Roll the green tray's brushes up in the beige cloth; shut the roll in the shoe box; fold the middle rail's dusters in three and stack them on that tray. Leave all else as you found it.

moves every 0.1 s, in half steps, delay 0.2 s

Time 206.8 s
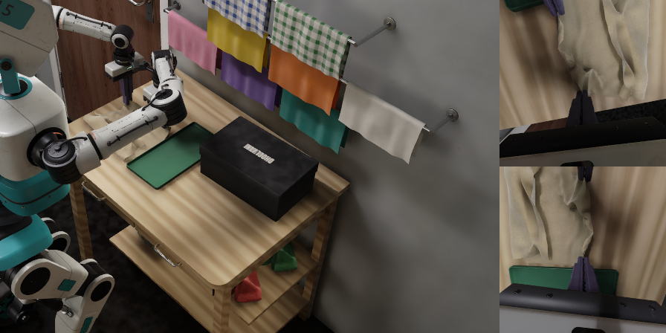C544 R453857666501600500573499568002e466778593 L419859697500600500427500432002e345781704

R476446475e501462480 L478442493500500500500
R469452473502500499500e503464475 L474444486503500497500e465464505
R467456470503500497500 L467450480504500494500e459464505
R463460465504500494500 L462456474506500493500
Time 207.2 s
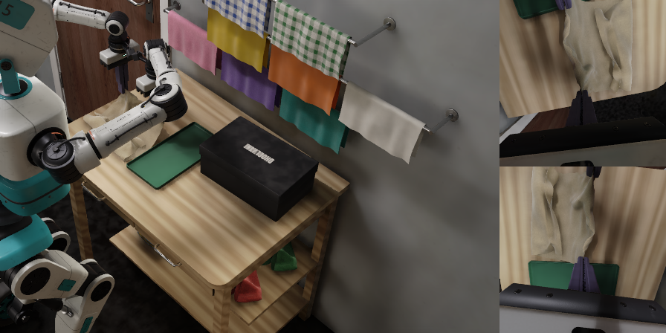C544 R448846661501600501573498568002e466770588 L415846696501600501427502432002e339774704

R458466462506500493500 L460462468506500493500
R458474462508500493500 L459470464506500493500
R460480462507500491500 L460478462508500493500
R461486464507500491500 L460486462508500493500
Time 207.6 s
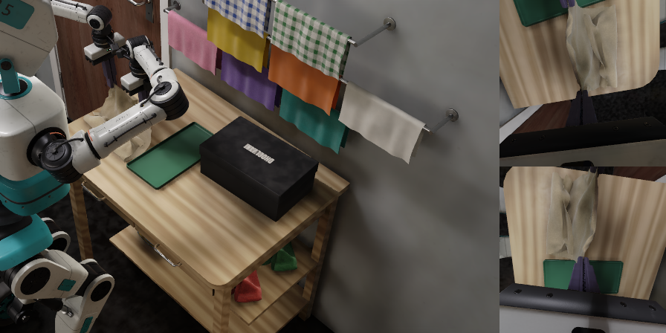C544 R440838653507600507573490568002e468763581 L406838689507600507427510432002e329769705

R465492468507500491500e494474483 L464492467508500493500
R478498481 L478498481504500494500
R493500494
hold
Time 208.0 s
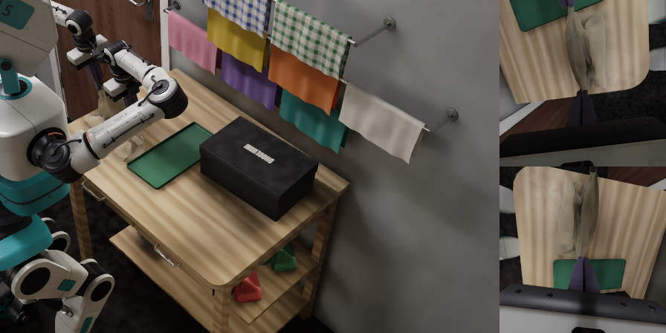C544 R433836647513598512572482567002e467759578 L399836683513598512428518433002e322767706

hold
hold
R482488486502500499500 L486500486e495490498
R466480472 L472500472501500502500
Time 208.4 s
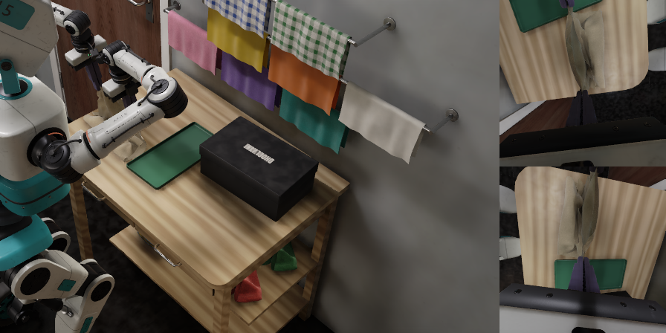C544 R433836647512599512572483567002e467759578 L399836683513598512428518433002e322767706

R461486465 L464504467
R463502465 L464514467498500501500
R458520462 L464524467496500501500
R454534457 L461532464497500503500
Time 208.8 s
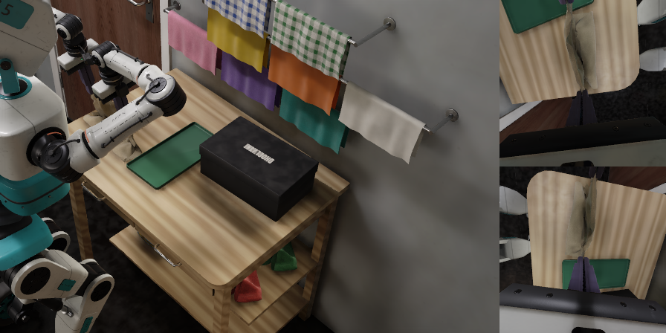C544 R425834640513598513572482567002e466756576 L392837676513598512428518433002e319766706

R454548457e493500515 L461544464498500505500
R455562459e492506524 L464554467496500506500
R462570467e493516533 L470560473495500504500e502520506
R470576473e495524538 L474562478495500504500e505522507
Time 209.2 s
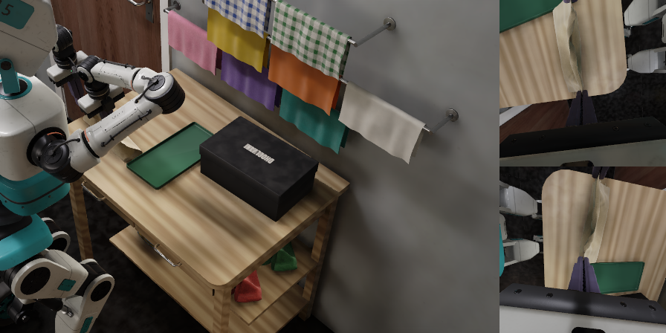C544 R415844631513598513572482567002e464756580 L384846668510599510428514432002e318769707

R480570482 L484558485e509526507
R488562490 L490554491497500503500e511526507
R496552495 L497548497
R503540501 L501540502
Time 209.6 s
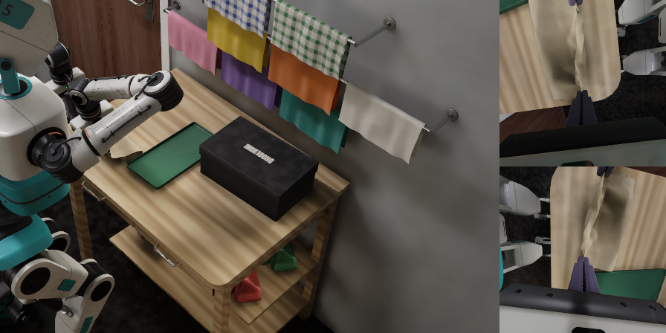C544 R410859627513598512572482567002e463762588 L380859665507599507427510432002e320775708

R501522502 L503524501
R500508500
hold
hold
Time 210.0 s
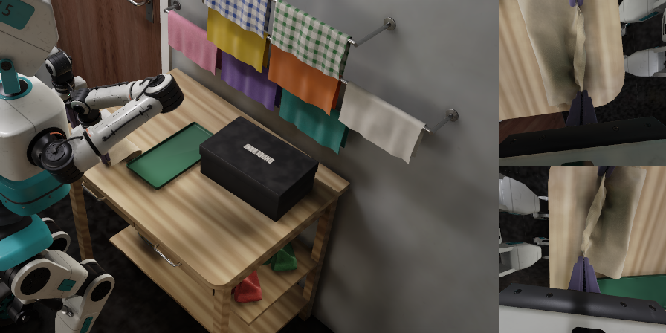C544 R411865627513598512572482567002e463765590 L380865665507600507427510432002e322778709

hold
hold
hold
hold
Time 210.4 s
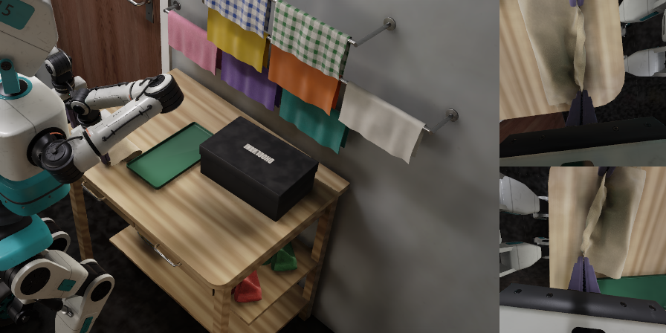C544 R411865627513598512572482567002e463765590 L380865665507600507427510432002e322778709

hold
hold
R500500500500500500517 L500502500499500498517
R499502498498498501500 L498504501
R496502495 L495504498
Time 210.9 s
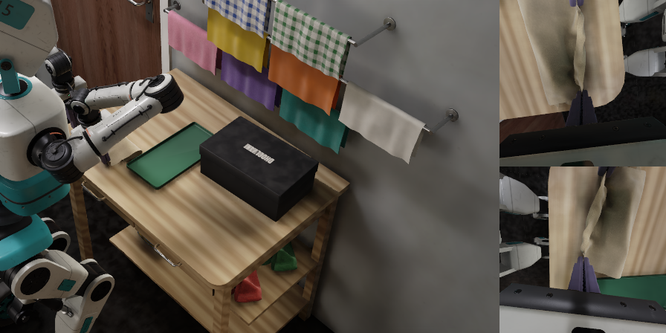C544 R411865627513598512572482567002e463765590 L380865665507599507427510432002e321778709

R493502494497500503500 L493502494499502503500
R489504489496500506500 L489502489496502506500
R487504488494500507500 L486504486494500507500
R484504485494500507500 L484504485494500507500
